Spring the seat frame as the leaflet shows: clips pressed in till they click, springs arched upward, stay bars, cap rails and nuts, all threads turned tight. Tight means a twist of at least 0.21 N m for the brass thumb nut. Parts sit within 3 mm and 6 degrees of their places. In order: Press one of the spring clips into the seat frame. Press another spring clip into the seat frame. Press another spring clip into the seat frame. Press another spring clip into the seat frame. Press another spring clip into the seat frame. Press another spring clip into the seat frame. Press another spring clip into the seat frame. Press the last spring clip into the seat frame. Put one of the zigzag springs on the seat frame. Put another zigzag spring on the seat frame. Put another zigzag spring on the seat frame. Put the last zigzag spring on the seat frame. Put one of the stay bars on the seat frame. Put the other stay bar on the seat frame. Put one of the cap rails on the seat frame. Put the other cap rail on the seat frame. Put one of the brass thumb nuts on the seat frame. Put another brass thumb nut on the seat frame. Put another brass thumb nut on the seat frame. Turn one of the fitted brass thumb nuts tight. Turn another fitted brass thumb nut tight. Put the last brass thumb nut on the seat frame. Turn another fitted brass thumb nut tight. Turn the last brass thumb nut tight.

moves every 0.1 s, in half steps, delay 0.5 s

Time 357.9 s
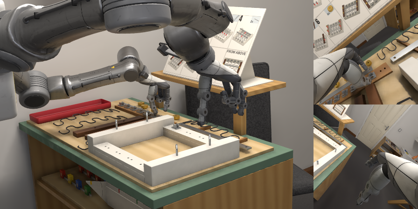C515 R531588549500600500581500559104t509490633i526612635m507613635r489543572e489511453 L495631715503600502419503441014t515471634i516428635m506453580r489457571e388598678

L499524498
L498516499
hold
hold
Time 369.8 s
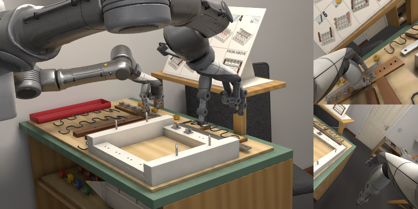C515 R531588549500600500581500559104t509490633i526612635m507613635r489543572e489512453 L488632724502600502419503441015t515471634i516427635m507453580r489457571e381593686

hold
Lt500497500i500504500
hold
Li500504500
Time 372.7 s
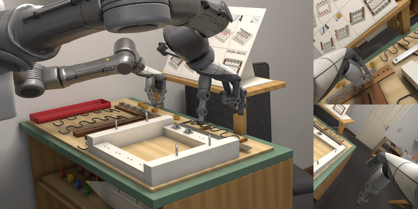C515 R531588549500600500581500559104t509490633i526612635m507613635r489543572e489511453 L495622711503600502419504441003t516464634i518438635m507452569r489455561e386591684

L543498406
L544498404
L543498406
L543500406
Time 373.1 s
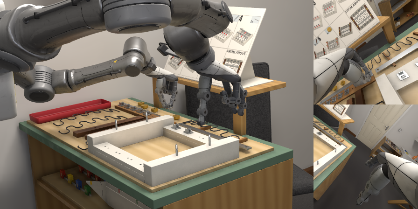C515 R531588549500600500581500559104t509490633i526612635m507613635r489543572e489511453 L504620691503600502420504440004t516464634i518438635m507451568r489453560e396593677

L543502406500498500500e554492447
L541508406
L539512413
L530520431
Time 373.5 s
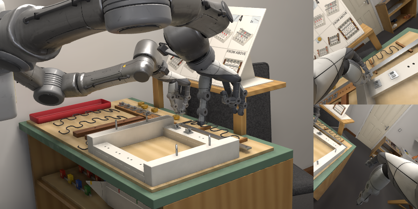C515 R531588549500600500581500559104t509490633i526612635m507613635r489543572e489512453 L514620671503600502420504440004t516464634i518438635m507451568r489453560e407594667

L519524455
L507516481
L500506494
hold
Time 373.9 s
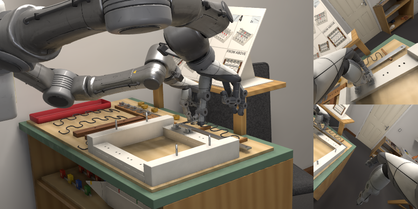C515 R531588549500600500581500559104t509490633i526612635m507613635r489543572e489512453 L524622651502600502420503440004t516464634i518438635m507451568r489453560e418593655

hold
L498508501
L497520503
L497524503
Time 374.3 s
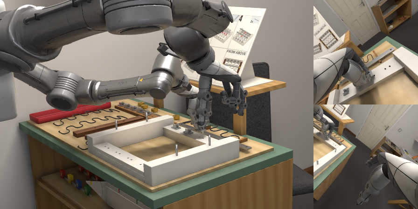C515 R531588549500600500581500559104t509490633i526612635m507613635r489543572e489512453 L527625645503600502420504440004t516464634i518438635m507451568r489453560e420594650

L498520501
L496512499
hold
hold
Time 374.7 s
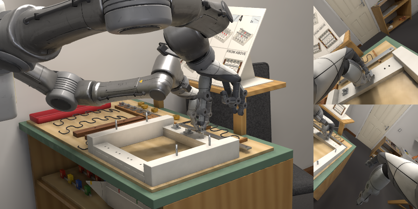C515 R531588549500600500581500559104t509490633i526612635m507613635r489543572e489512453 L527628645503600502420504440004t516464634i518438635m507451568r489453560e420594650

hold
hold
L498506501t502486495i502514495r500501501
L498514501t504476491i504523491m500500501
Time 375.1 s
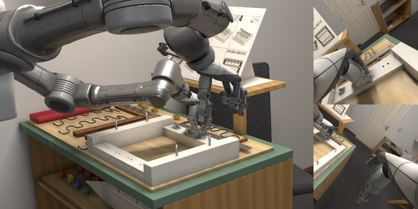C515 R531588549500600500581500559104t509490633i526612635m507613635r489543572e489512453 L527631645503600502420504440003t516464634i517438635m507451568r489453560e419596649

L498518499t504470487i505528487
L498526499t504470487
L498530501t504471487i505529486m500500499r500500499
L498532501t503472488i506530485
Lt503472488
Lt503472488
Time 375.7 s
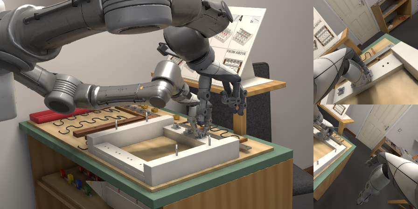C515 R531588548500600500581500559104t509490633i526612635m507613635r489543572e489512453 L527631645503600503420504440003t516463634i517438635m507451568r489454561e419596649

L495522503t503471488i506529486
L495510503t503471488e501498504
L495500503t503471488
L495492503t503471488
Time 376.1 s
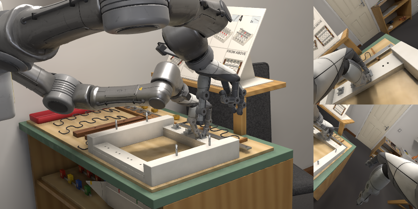C515 R530588548500600500581500559104t509490633i526612635m507613635r489543572e489512453 L527632645504600503420505440002t516463633i518439635m507451568r489454560e419596649

Lt503470488
Lt503470488
Lt503470488
Lt503470488
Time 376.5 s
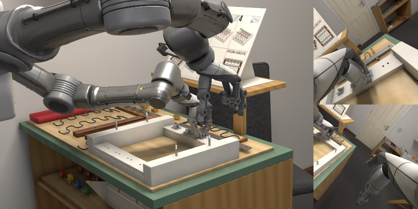C515 R531588549500600500581500559104t509490633i526612635m507613635r489543572e489512453 L527632645503600502420504440003t516464633i517439635m507451568r489454560e419595650

Lt503471488
Lt503471488
L495498503t502477491i504522490
Lt500492498i501508498
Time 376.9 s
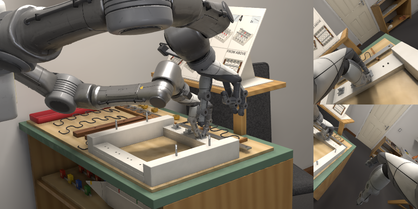C515 R531588549500600500581500559104t509490633i526612635m507613635r489543572e489512453 L527631645503600502420504440002t516464634i517439635m507451568r489454560e419595650

Lt500501500i499500500
L498498501i499500500
Lt500501500i500500499
Li500500499
Lt499502499i499497499
Lt499506500i499492500m500501503r500501503
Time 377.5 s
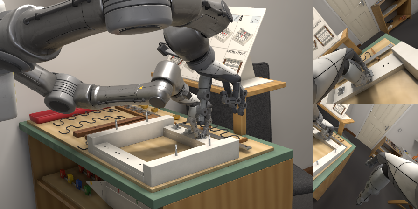C515 R531588549500600500581500559104t509490633i526612635m507613635r489543572e489512453 L527631645503600502420504440004t516464634i517437636m507451568r489454560e419596650

Lt499508500i499490500m500501505r500502506
Lt499504500i499494500m499501508r500502508
L498494501t500501500i500498500m499501507r500502507
L494476507t500498500m500499504r500501505
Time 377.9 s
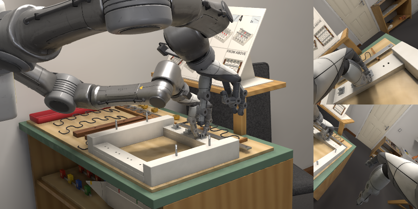C515 R531588549500600500581500559104t509490633i526612635m507613635r489543572e489512453 L527631645503600502420504440007t516466634i517436635m507451568r489454560e419595650

L489460518m500500502r500500503
L472458548m500500502
L457470579m500500502
L448482597m500500502e452500566
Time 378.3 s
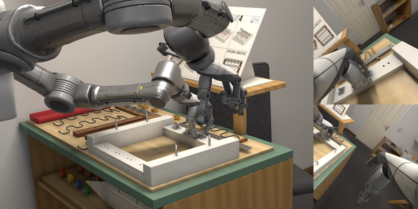C515 R531588549500600500581500559104t509490633i526612635m507613635r489543572e489512453 L527631645503600502420504440016t515472634i516427635m507453575r489456568e419595650

L444486603m500500502
L445490601m500500502
L447494599
L447494599500502500500
